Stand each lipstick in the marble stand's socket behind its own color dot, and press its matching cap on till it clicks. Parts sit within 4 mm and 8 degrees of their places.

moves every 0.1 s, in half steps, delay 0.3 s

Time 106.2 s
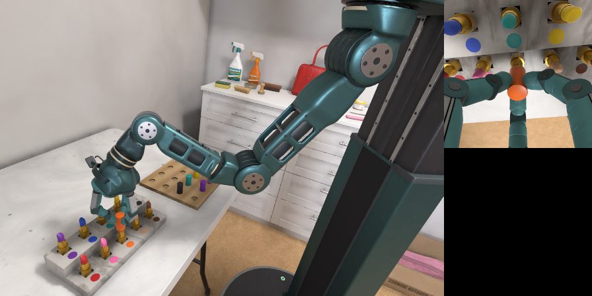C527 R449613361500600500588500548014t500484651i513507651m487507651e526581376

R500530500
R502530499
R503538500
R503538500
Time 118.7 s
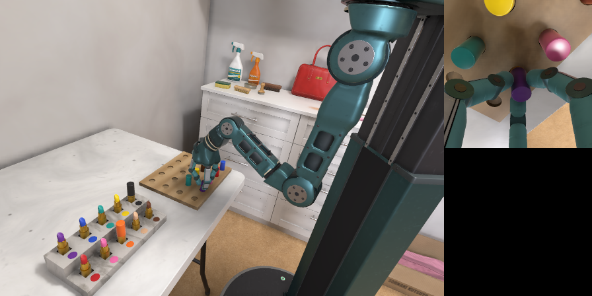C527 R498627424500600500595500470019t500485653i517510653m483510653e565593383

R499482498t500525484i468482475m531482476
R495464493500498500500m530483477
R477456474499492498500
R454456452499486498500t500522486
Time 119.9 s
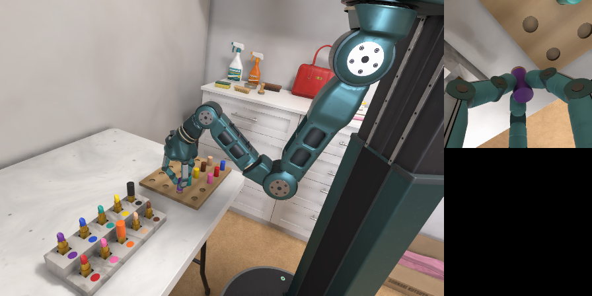C527 R477613402500600501600500491013t500489651i515509652m486508652e548590386

R427474420498476501500i468482474m530484477
R425474418498478501500m530484477
R427474420498478501500i468482475m530484477
R427474420498478501500m530484477
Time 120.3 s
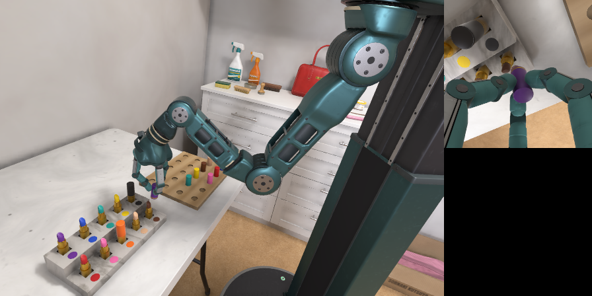C527 R463609387501600500600499507013t500489651i515509652m486508652e534585383

R425474421500478503500i468482475m530485477
R428476421500478503500i468482475m530485477
R429476423498478501500i468482475m530485477
R431478426500478500500i468482475m530485478
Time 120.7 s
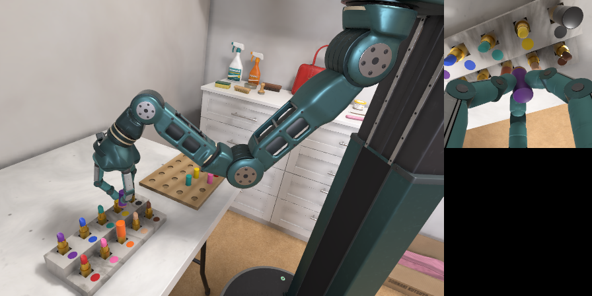C527 R445603368501600500597499526013t500489651i515509652m486508652e519577376

R440490439498482501500i468482475m530485478
R455504453500486503500i468482475m530485478
R474518474500492503500i468482475m530485478
R490522490i468482475m531485478
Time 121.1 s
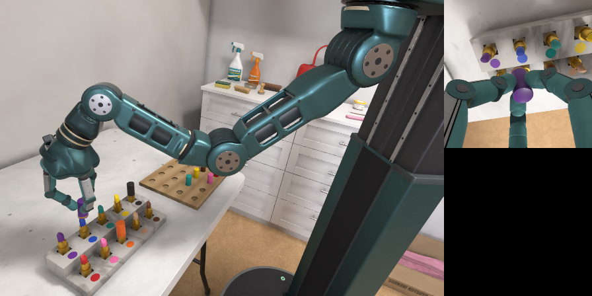C527 R431598353501600500592499540013t500489651i515509652m486508651e506563369

R498516501i468482475m531485478
Ri468482475m531485478
Ri468482475m531486478
Rt501522487i468482475m531486478
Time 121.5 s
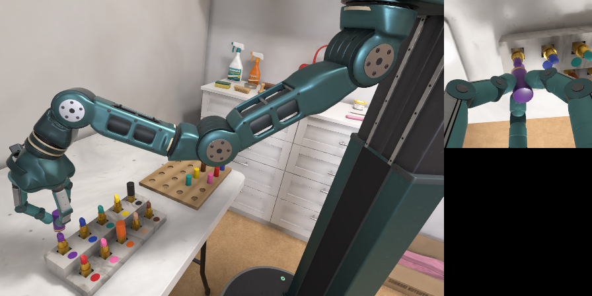C527 R423600344500600500588500548013t500489651i515509652m486508651e502557366

R500502500502500499500i468482475m531486478
R493504497508500490500i468482475m531486478
R488502494513500484500t501522487i468482475m531486478
R491500494509500489500t501522487i468482475m531486478
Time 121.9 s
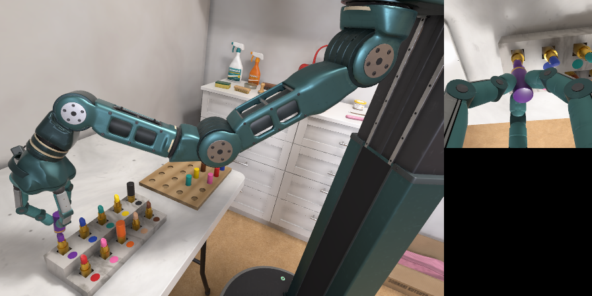C527 R423601344500600500588500548013t500489651i515509652m486508651e502558366

Rt501522487i468482475m531486478
Rt501522487m531486478
Rt501522487m531486478
Rt501522487i467482474m531486478
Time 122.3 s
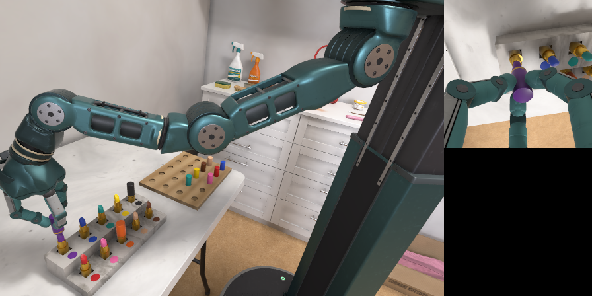C527 R422602344508599506588490547013t500489651i515509652m486508651e497549363

Rt501522487i467482474m531486478
R499502498t501522487i467483474m531487478
R499506498t501522487i467483474m531487478
R499512498t501522487i467483474m531487478
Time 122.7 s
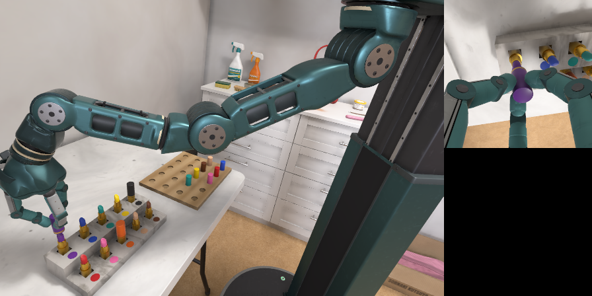C527 R422602344508600506588490547013t500489652i515509652m486508651e497549363

R500520500t501521487i467483474m531487478
R500526500t501521487i467483474m531487478
R501530502t501521487i467483474m531487478
R500528500t501521487i467483474m531487478
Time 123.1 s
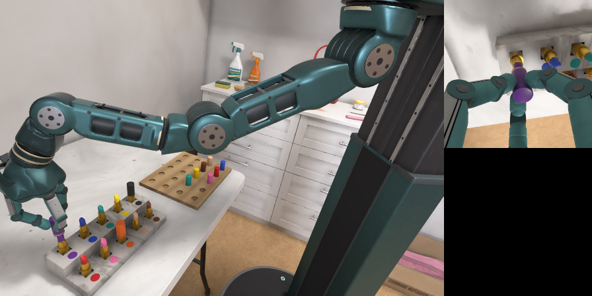C527 R422603343508599506588490547013t500489652i515509652m486508651e497549363

R500526500t501521487i467483474m531487478
R500526500t501521487i467482474m531487478
R500528500t501521487i467482474m531487478
R500530500t501521487i467482474m531487478
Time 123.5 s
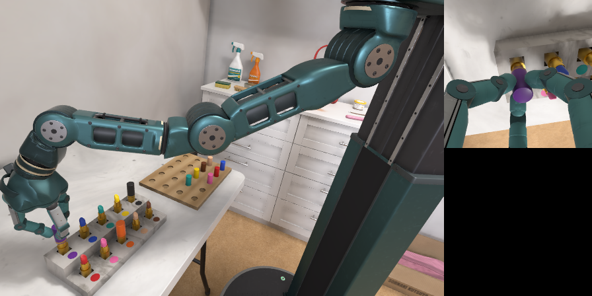C527 R422610343508599506588490547013t500489651i515509652m486508651e497549363

R502534499t501521487i467483474m531487478
R503538500t501520488i467482474m531487479
Rt500522485i469482477m529483478
hold
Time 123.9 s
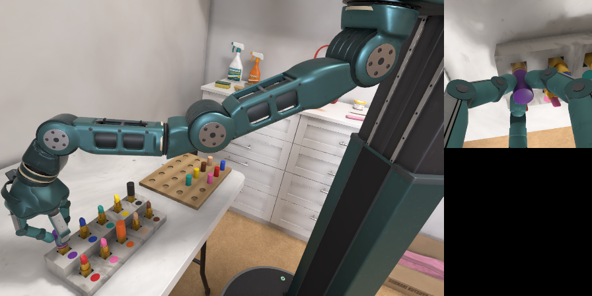C527 R421613343507600506588491547013t500490651i515509652m486508651e496548363

hold
hold
R504516502t500510495i482490491m516491491
R504504502t500499500i499500500m501500500
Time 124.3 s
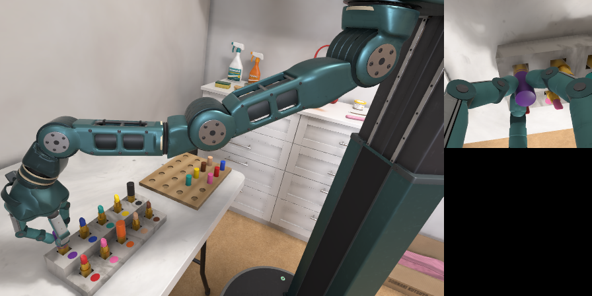C527 R421614343506600506588492547012t500492649i516509652m486508651e496547363

R504504502500500497500t500498500i501500500m499500500
R503504500t500498500
R503502500t500498500i501500499m499500499
R503498500t500497500i501501499m499501499
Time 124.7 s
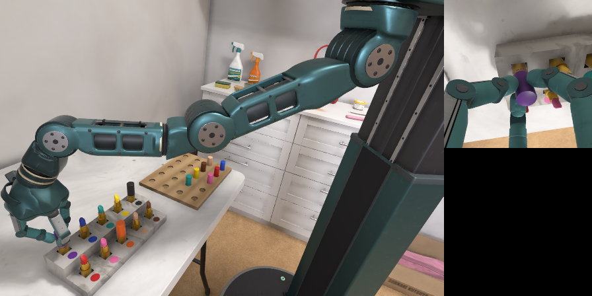C527 R421614343507600506588491547014t500491649i517510652m485509651e496548363

R501490502t500487502i507504500m492504500
R498480501498500501500t500485502i510506500m489506501
R502466506493500507500t500487502i506504500m492504501
R509456513490500514500i501501500m497502501
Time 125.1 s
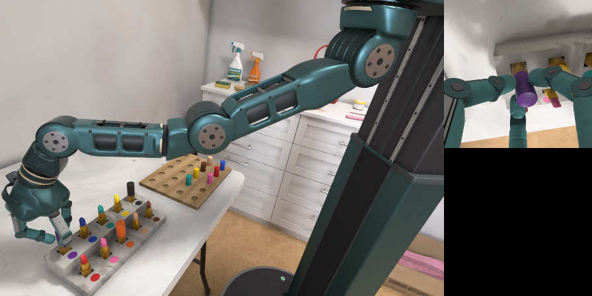C527 R422614343508599506587490547019t500488649i519511652m483510651e497549363

R526458533491500511500t500497501
R543466558495500506500i499499501
R554480577498498501500
R560494585
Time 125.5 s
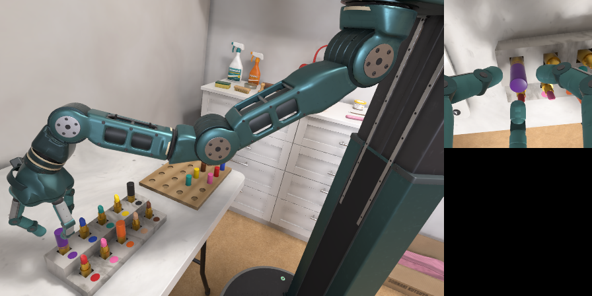C527 R422607344502600502588497548042t500473652i527515652m474515652e501556365

R562502588
R564508587
R562508588
R562508588500498497500
